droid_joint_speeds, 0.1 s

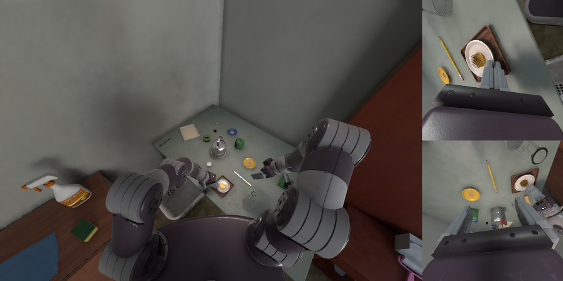R joints 37 3 52 105 65 26 -131, 365 -307 206, 35 24 -90, -54 84 2, 94. L joints -23 39 81 34 67 34 -41, 388 -75 24, -6 -54 -84, 6 84 -54, 5. Torso joints 806. Base. Camera 20 -9 879, 66 -6 -75, -10 -100 0

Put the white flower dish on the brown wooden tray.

[0.00, 0.00, 0.00, 0.00, 0.00, 0.00, 0.00, 0.00, 0.00, 0.00, 0.00, 0.00, 0.00, 0.00, 0.00, 0.79, 0.000, 0.000, 0.000, 0.00]
